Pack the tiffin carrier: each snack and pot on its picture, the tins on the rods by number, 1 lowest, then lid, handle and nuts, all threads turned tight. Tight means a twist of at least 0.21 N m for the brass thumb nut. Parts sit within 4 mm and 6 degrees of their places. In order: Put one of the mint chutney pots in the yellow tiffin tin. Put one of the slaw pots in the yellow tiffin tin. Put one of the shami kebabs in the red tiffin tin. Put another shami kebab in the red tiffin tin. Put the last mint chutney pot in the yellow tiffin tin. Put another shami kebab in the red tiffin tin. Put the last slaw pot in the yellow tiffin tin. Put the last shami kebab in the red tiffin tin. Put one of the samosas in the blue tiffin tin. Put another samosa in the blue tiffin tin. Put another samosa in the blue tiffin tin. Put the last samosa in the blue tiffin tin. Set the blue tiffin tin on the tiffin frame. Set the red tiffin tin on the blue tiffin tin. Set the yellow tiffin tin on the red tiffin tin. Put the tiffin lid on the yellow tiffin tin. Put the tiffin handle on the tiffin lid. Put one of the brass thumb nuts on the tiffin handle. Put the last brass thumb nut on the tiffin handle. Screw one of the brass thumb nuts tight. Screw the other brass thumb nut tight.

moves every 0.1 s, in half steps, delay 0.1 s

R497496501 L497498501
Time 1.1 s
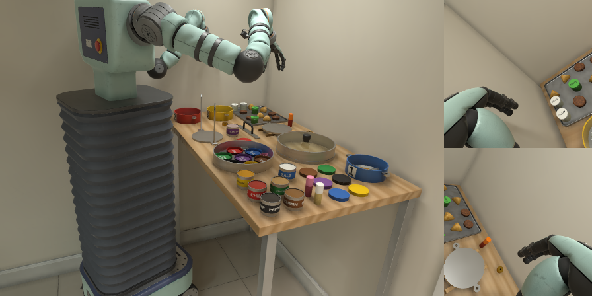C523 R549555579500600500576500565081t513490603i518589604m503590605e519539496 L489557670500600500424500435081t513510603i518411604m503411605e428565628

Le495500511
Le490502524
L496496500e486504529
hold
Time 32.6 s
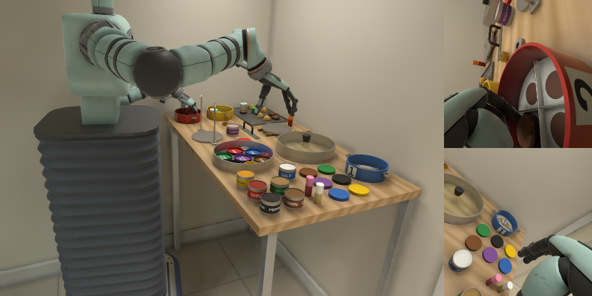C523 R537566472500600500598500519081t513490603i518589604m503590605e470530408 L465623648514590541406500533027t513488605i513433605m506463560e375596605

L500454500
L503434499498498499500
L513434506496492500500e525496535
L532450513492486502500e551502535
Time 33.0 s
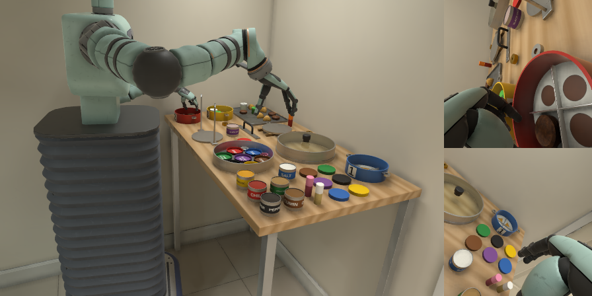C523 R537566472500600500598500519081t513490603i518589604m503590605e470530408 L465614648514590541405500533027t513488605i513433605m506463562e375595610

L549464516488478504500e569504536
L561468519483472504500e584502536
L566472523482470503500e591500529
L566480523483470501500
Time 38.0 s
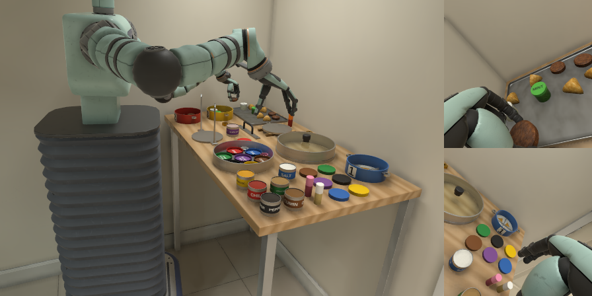C523 R537566472500600500598500519081t513490603i518589604m503590605e470530408 L515604661514598490434501425021t513484604i513437606m506463556e436589614

L408494451499478502500e416534490
L409498450497478501500e417530486
L410502451497478501500e419524482
L410506451499478502500e412518490
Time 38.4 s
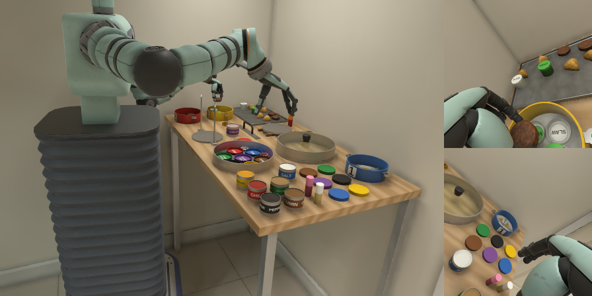C523 R537566472500600500598500519081t513490603i518589604m503590605e470530408 L497603651516598492446501416021t513484604i513437606m506463556e419597608

L410512451499478502500e408512492
L416522454499480502500e413508481
L428526460497482501500e420502485
L450526471497488501500e439498492
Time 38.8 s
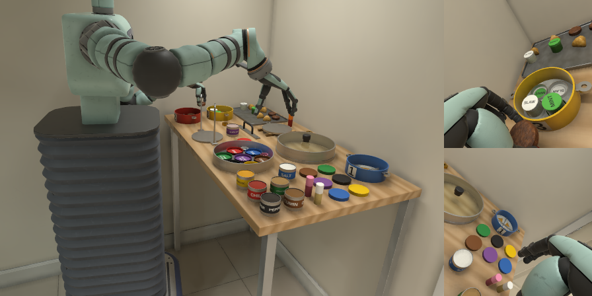C523 R537566472500600500598500519081t513490603i518589604m503590605e470530408 L476607639517598495463502407021t513484604i513437606m506463556e399600605

L467522484499494502500e463498491
L485510493e484500492
Le498500496
hold
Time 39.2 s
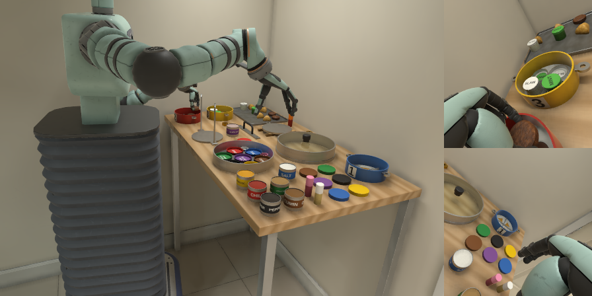C523 R537566472500600500598500519081t513490603i518589604m503590605e470530408 L471611636517598495467501406021t513484604i513437606m506463556e389600603

L497498501
hold
hold
L497500501500498500500
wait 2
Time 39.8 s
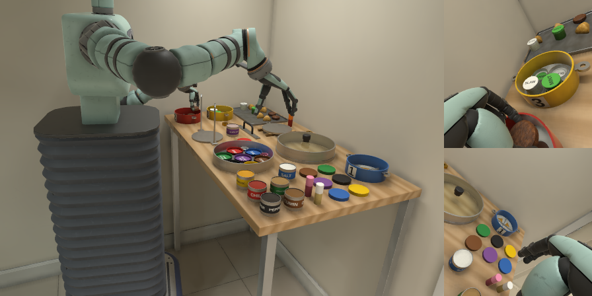C523 R537566472500600500598500519081t513490603i518589604m503590605e470530408 L471611636517598495467501406021t513484604i513437606m506463556e389600603

hold
L499514502
L499532502498500499500
L499542502
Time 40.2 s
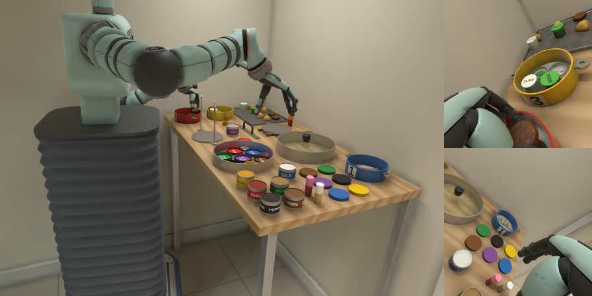C523 R537566472500600500598500519081t513490603i518589604m503590605e470530408 L471614636517598495468501405021t513484604i513437606m506463556e389600603

L499544502e480492513
L497534501
L497522501
hold
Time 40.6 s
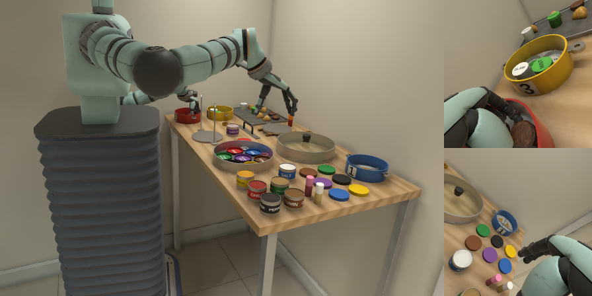C523 R537566472500600500598500519081t513490603i518589604m503590605e470530408 L471622636517598494468500405021t513484604i513437606m506463556e384599605

L499500502
hold
hold
Lt501496500i500505499
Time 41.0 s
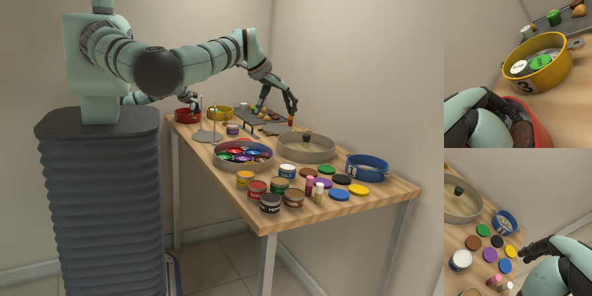C523 R537566472500600500598500519081t513490603i518589604m503590605e470530408 L471623636517598494468500405021t513484604i513437606m506463556e384598605

Lt500499500i500502500
Lt500501500i500499500
Lt500501500i500498500
Lt500502500i500498500
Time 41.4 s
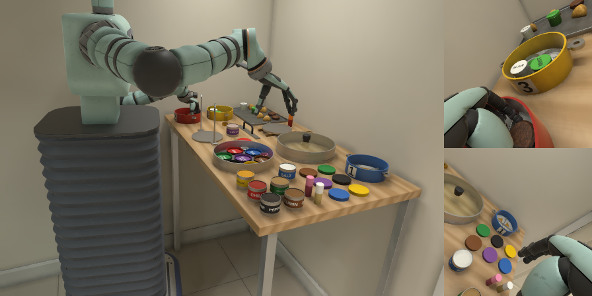C523 R537566472500600500598500519081t513490603i518589604m503590605e470530408 L471623636517598494467500405023t513485604i513436606m506463556e384598605

Lt500502500i500497500
Lt500503500
Lt500502500i500498500m500500502
Lm500500504e499498509
Lm500500505e493486545
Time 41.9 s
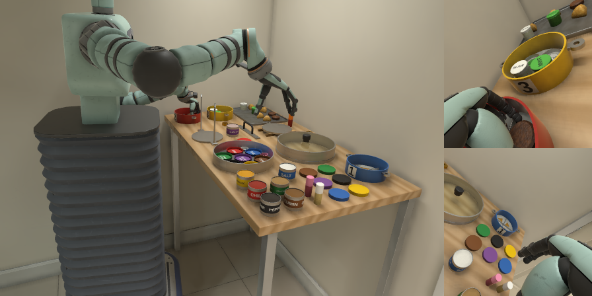C523 R537566472500600500598500519081t513490603i518589604m503590605e470530408 L471623636517598494467500405027t513488604i513433606m506463556e384598605

L498498499m500500504e488468582
Le490454598
Lm500500502e498446600
Le507440599
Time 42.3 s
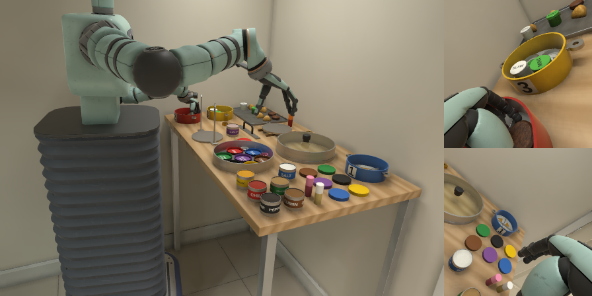C523 R537566472500600500598500519081t513490603i518589604m503590605e470530408 L471623636517598495468501405027t513488604i513433606m506463561e382592620

L500496500e516434595
L498504503
L498504503498500499500
hold
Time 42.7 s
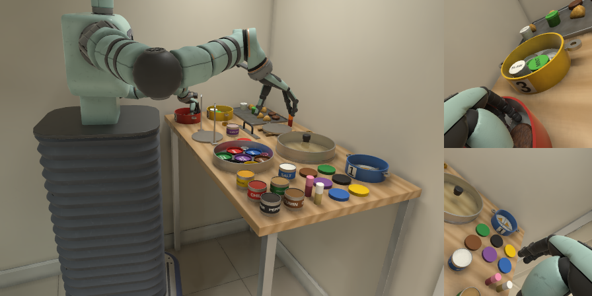C523 R537566472500600500598500519081t513490603i518589604m503590605e470530408 L471624635517598494468500405027t513488604i513433606m506463562e382589626

L497498501
hold
Le502506489
Le501516472
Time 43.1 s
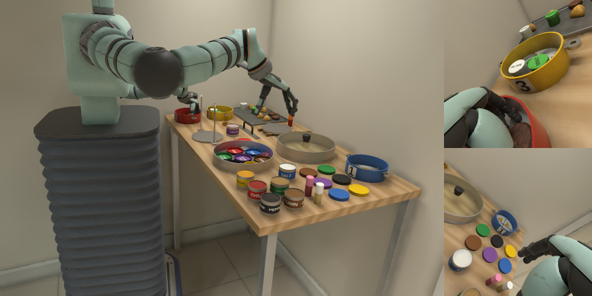C523 R537566472500600500598500519081t513490603i518589604m503590605e470530408 L471624635517598494468500405027t513488604i513433606m506463562e382589625

Le502522459
hold
hold
hold
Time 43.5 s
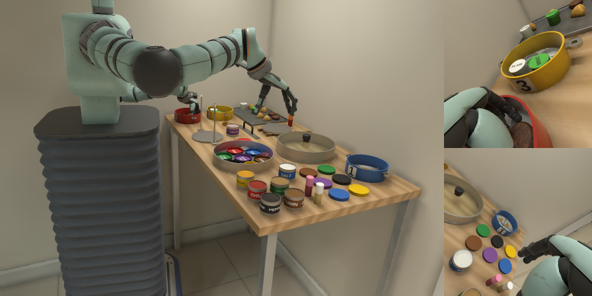C523 R537566473500600500598500519081t513490603i518589604m503590605e470530408 L471624635517598494468500405027t513488604i513433606m506463562e382593619

hold
hold
R497490501 L497492501e503512469
R497476501e498472499 L498478499e510518421
